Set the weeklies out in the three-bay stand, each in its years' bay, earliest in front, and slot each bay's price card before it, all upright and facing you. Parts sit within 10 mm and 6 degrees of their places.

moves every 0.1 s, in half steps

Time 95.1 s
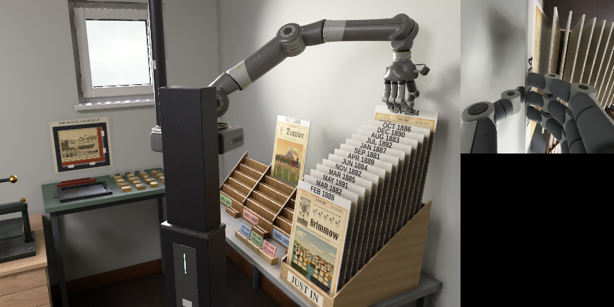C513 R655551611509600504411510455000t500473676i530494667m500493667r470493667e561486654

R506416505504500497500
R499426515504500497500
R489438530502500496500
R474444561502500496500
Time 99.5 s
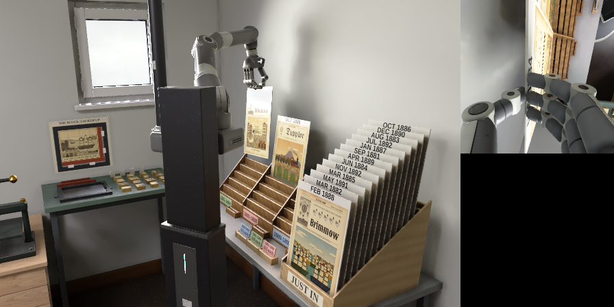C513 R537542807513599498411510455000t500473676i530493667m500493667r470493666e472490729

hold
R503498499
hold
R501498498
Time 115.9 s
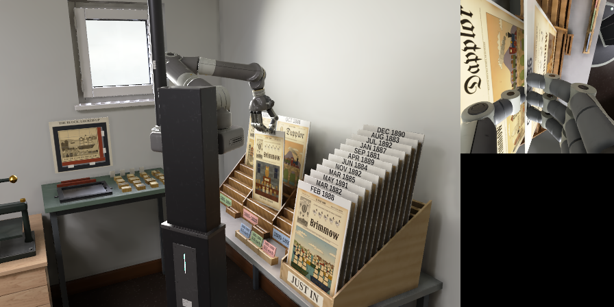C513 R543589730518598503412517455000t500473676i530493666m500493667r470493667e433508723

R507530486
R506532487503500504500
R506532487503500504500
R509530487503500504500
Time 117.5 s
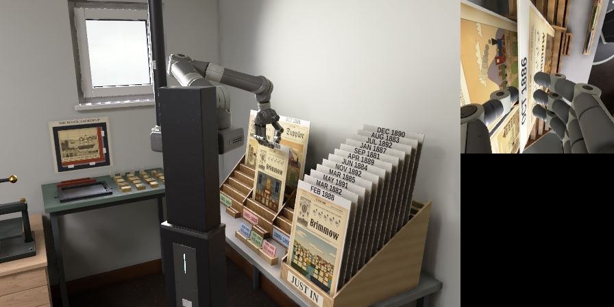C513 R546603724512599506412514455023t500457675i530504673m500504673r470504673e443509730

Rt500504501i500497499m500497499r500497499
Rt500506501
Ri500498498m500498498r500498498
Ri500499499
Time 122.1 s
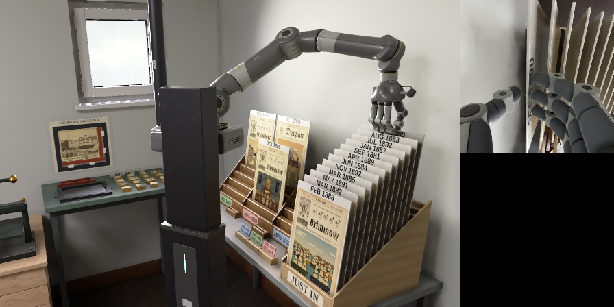C513 R642568604508600504411509455018t500461676i530502672m500502672r470502672e561489665

hold
R499500502
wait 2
Rt500504500i500496497m500496497r500496497
Rt500516501i500487491m500486491r500486491
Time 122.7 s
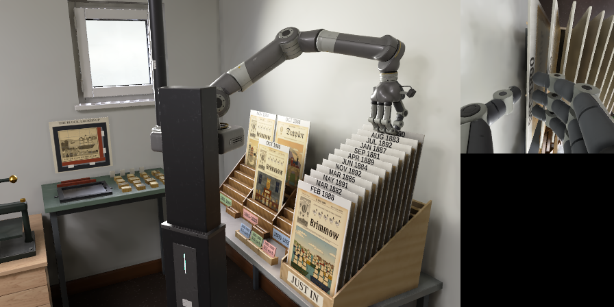C513 R642568605508600504411509455017t500461676i530501672m500502672r470502672e561489666

Rt500525495i500486491m500485491r500485491
Rt500525494i500487491m500487491r500487491
Rt500527490i500486490m500486490r500486490
Rt500529488
Rt500529487
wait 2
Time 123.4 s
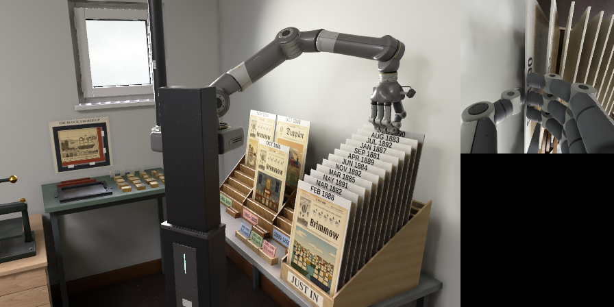C513 R641568604508600504411509455000t500473676i530493666m500493667r470493666e561489666

R505478503
R509458504500500500500
R508440506
R506432505
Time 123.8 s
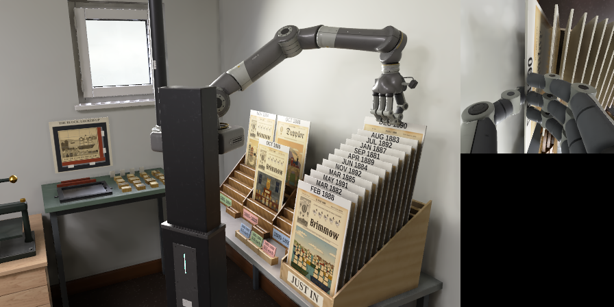C513 R643559605508600504411509455000t500473676i530493666m500493667r470493666e560487664

R507420504
R509414504
R504414518
R498418535e486484502
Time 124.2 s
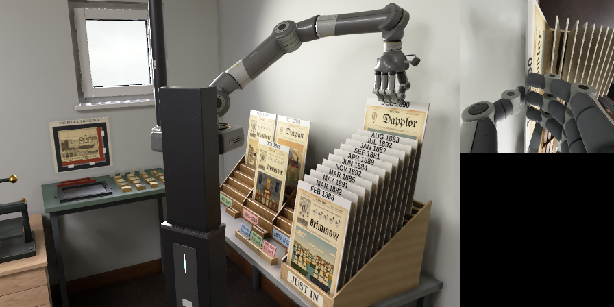C513 R644540608508600504411509455000t500473676i530493666m500493667r470493666e558483661

R488424565501500498500
R476434593
R465450610
R460470616503500499500
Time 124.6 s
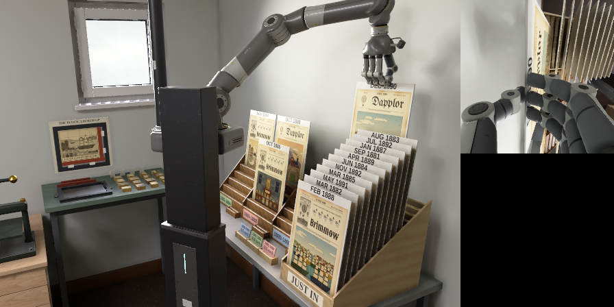C513 R639528629510599504411511455000t500473676i530493666m500493667r470493666e549476671

R457486617
R451498616
R443508615500500500500e409458548
R434516610e392438511
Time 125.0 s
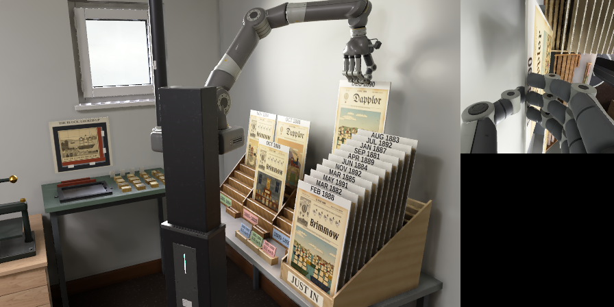C513 R627528655511599505411512456000t500473676i530493666m500493667r470493666e531468685

R424524594503500499500e386430477
R420534576e393436451
R418544553e408450447
R416550525498498504500e422464454
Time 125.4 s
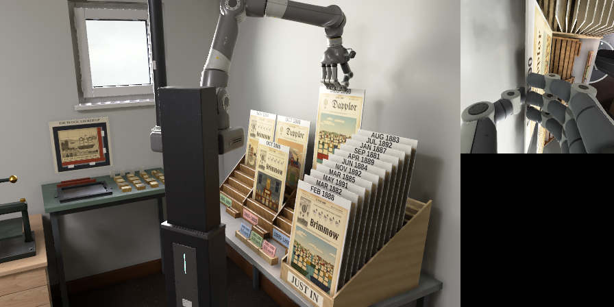C513 R612536668512599506411513456000t500473676i530493666m500493667r470493666e507454677

R411560494497498505500
R411568469498500508500
R416578454503500508500
R425586449505500507500
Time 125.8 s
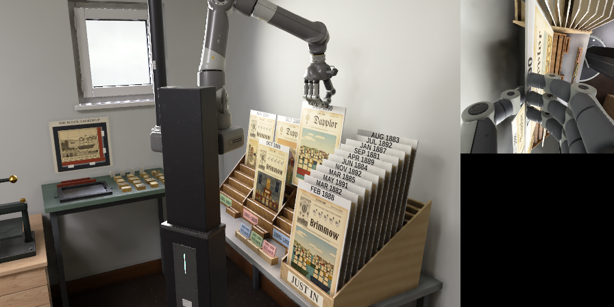C513 R593551663508600506411510455000t500473676i530493666m500493667r470493666e495448663

R440586454509500504500
R455582464508500502500
R472568479504500502500
R487550491502502501500
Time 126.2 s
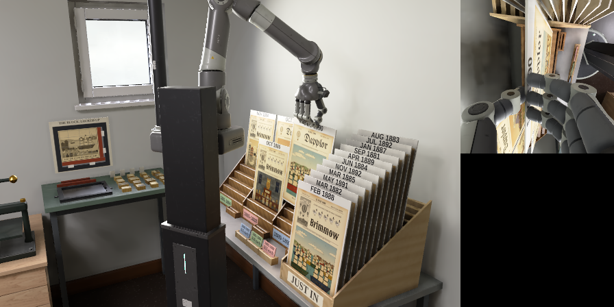C513 R582571656505599511411510456000t500473676i530493666m500493667r470493666e496448660

R496526498
R499506497
hold
hold
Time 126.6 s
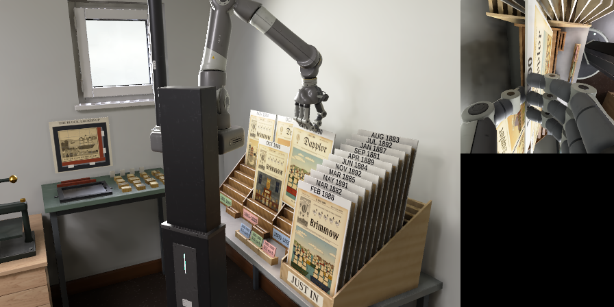C513 R581573655506599511411510456000t500473676i530493666m500493667r470493666e497448663

hold
hold
R496518498
R495536497
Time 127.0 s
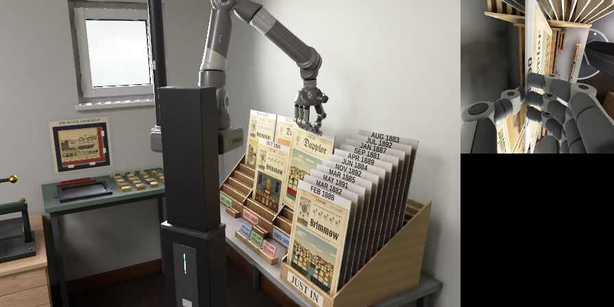C513 R581576655506599511411510456000t500473676i530493666m500493667r470493666e498449664

R497538496
R501528494501500498500
R503514486502500496500
R506504483502500496500
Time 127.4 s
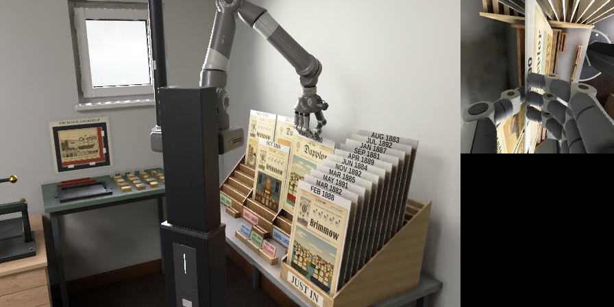C513 R581581653507599512411512456000t500473676i530493666m500493667r470493666e503450668

R505508489503500495500
R502514496503500495500
R497520501501500494500
R496526504501500494500
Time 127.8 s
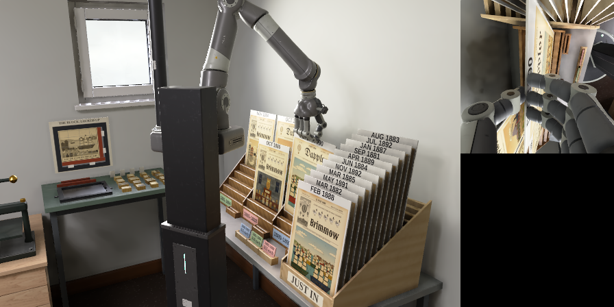C513 R582585652511598514411516457000t500473676i530493666m500493666r470493666e505451668

R494528508498500495500
R492530512497500496500
R493530514497500496500
R491532513495500497500
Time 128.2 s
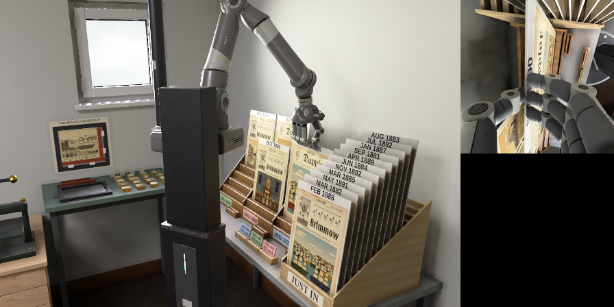C513 R580592655513598512412517456000t500473676i530493666m500493666r470493666e507452670

R493532514
R495532515496500500500
R496530513496500500500
R496528513496500500500
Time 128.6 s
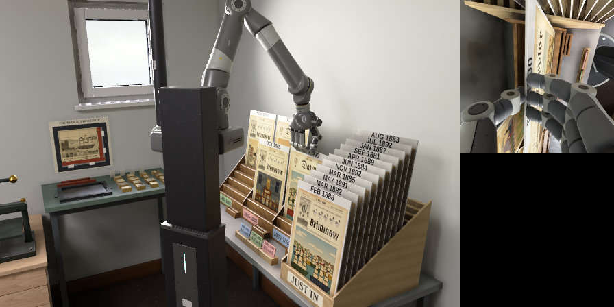C513 R579599658513599508412515456000t500473676i530493666m500493666r470493666e511455676

R496526512
R497522510498500499500
R497514505
hold
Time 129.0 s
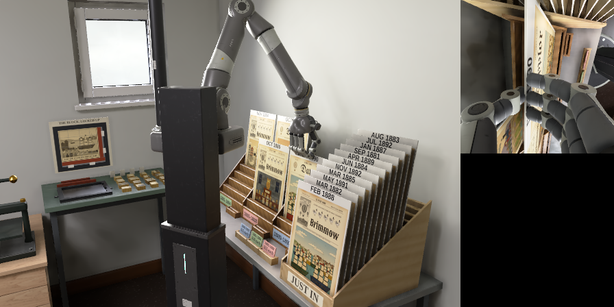C513 R579603660513599506412514456000t500473676i530493666m500493666r470493666e514457680

hold
hold
Rt500505497i500507506m500507506r500507506
Rt500482500i500509507m500510507r500510507
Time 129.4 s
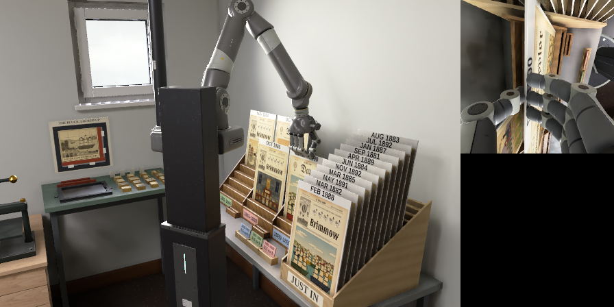C513 R579603660513599506412515456000t500473675i530494668m500495668r470495668e514457679

Rt500482499i500512507m500512507r500512507
Rt500481499i500512506m500512506r500512506
Rt500491500i500504503m500504503r500504503
R500500500t500501501i500499500m500499500r500499500
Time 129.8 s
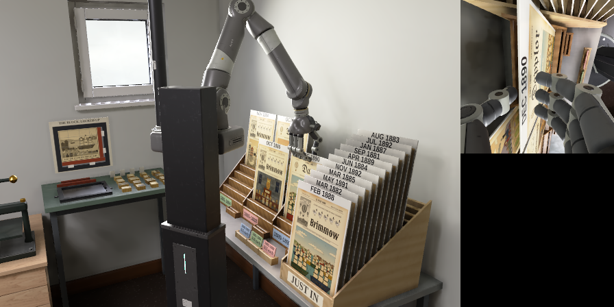C513 R578603660513599507412514456028t500455675i530506675m500506675r470506675e514457679

Rt500505501i500496498m500496498r500496498
Rt500506501
Rm500498498r500498498
hold
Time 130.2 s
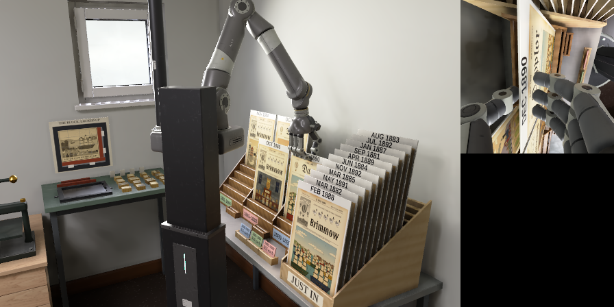C513 R578603660513599507412514456019t500461676i530503673m500502673r470502672e514457679

hold
R504482502
R505464503
R507448499499500502500
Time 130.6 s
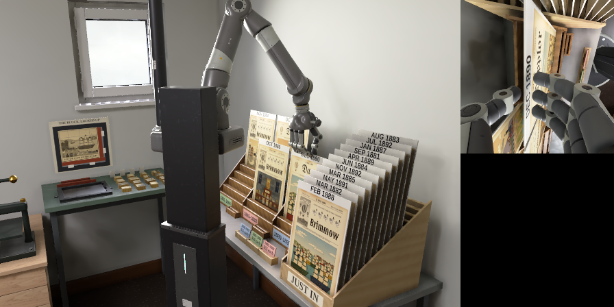C513 R579598660513599507412514456018t500461676i530503673m500502672r470502672e511455679

R511438492
R527424478499500502500
R541412462499500502500
R555412449498500504500
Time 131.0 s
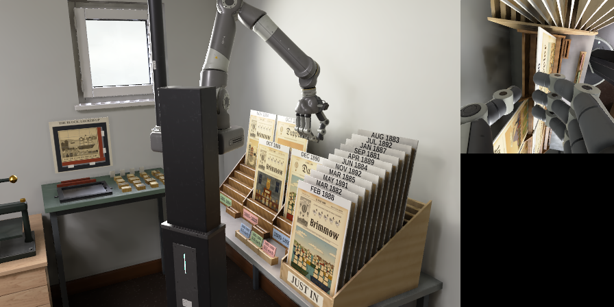C513 R586580654512599506411513455018t500461676i530502673m500502672r470502672e503452674

R565416441
R573424434
R575432430499500502500
R578438425
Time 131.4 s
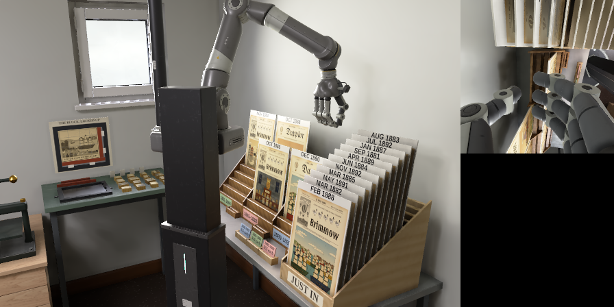C513 R601564640510599505411511455018t500461676i530502673m500502672r470502672e511454673

R580444424499500502500
R581450422
R582460420
R582472416498500499500
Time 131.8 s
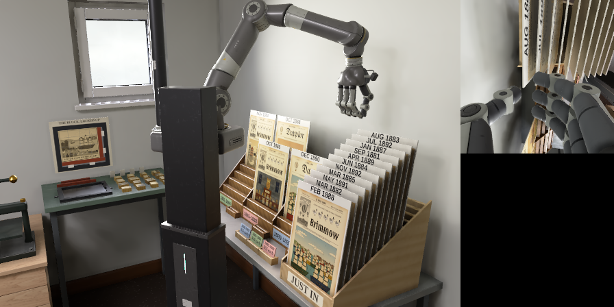C513 R620554622508600505411510455018t500461676i530502673m500502672r470502672e530461671

R580488415
R574514419500500500500
R562536426
R539554444
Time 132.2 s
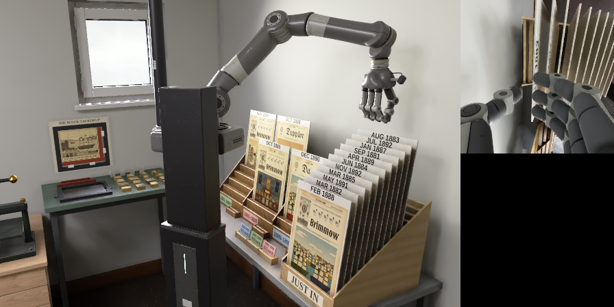C513 R635558605507600505411508455018t500461676i530502673m500502672r470502672e549474661

R521560463
R506552483496500498500
R499542497
R496534503
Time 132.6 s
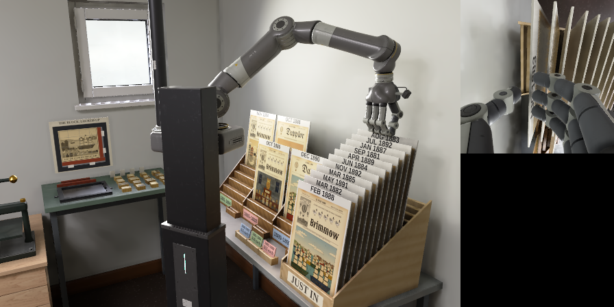C513 R636569602507600504411508455018t500461676i530502673m500502672r470502672e555479659

R496526500
R498514499
hold
hold
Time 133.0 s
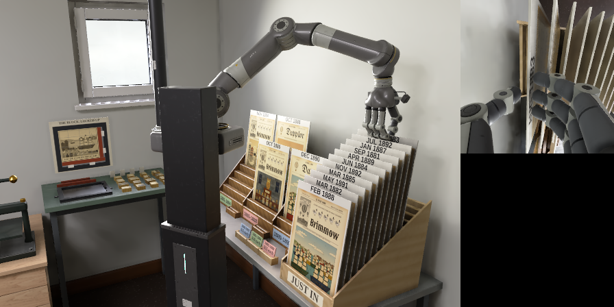C513 R636572602508600504411508455018t500461676i530502673m500502672r470502672e556480659

hold
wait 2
R498500499
R499500497
hold
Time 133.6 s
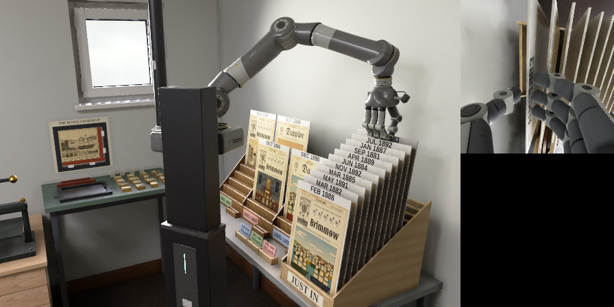C513 R636572601508600504411508455018t500461676i530502673m500502672r470502672e556480659

hold
hold
Rt500512500i500493494m500492494r500492494
Rt500521498i500485491m500485491r500485491
Rt500526494i500486491m500486491r500486491
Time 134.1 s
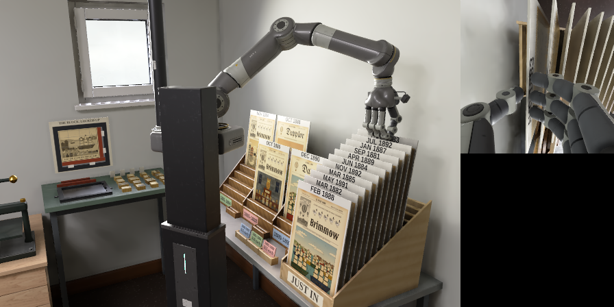C513 R636572601508600503411508455004t500469676i530497668m500496668r470496668e556480659

Rt500525492i500486490m500486490r500486490
Rt500527489i500486490m500486490r500486490
Rt500528488
hold
Rr500487490
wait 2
R503480504
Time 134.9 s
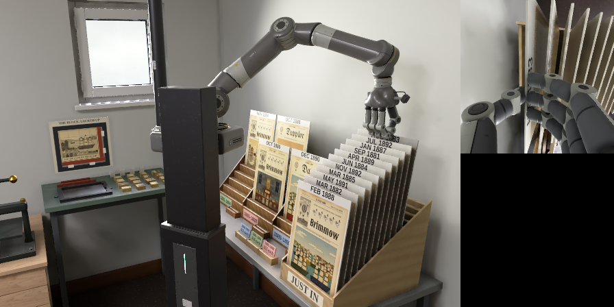C513 R635572601507600504411508455000t500474675i530494667m500494667r470494666e556480659

R506458505
R507442504
R507432504
R507424504
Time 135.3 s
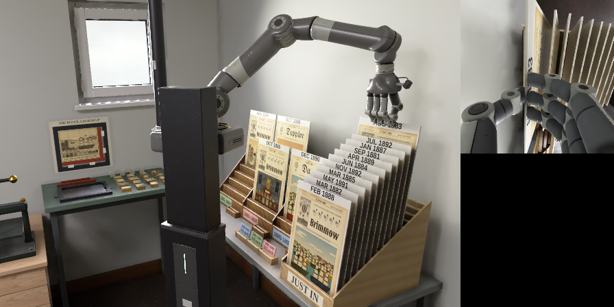C513 R637561602508600503411508455000t500473676i530494667m500494667r470494666e554478658

R508422506
R501438516
R493458528
R478474554
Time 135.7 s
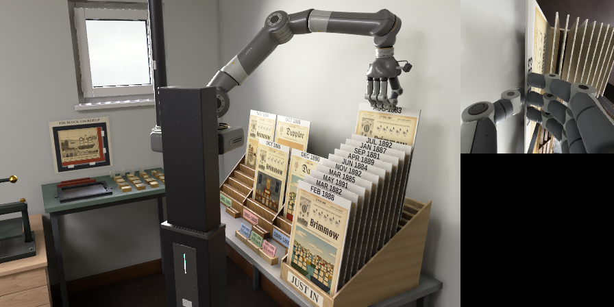C513 R637547606508600503411509455000t500473675i530493667m500494667r470494666e550474659

R465478579
R454480602
R446482614500500500500
R444484617502500501500
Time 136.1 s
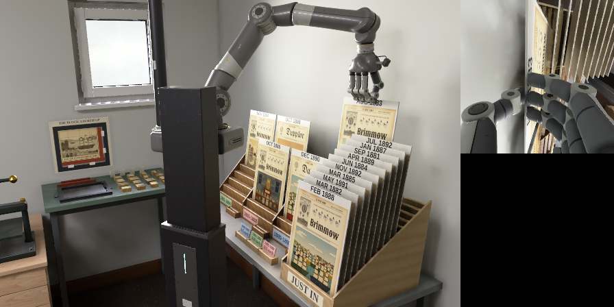C513 R626543629509600504411510455000t500474675i530494667m500493667r470493666e535465670

R445484615
R446486614
R446488614e420468513
R446490612e421468496
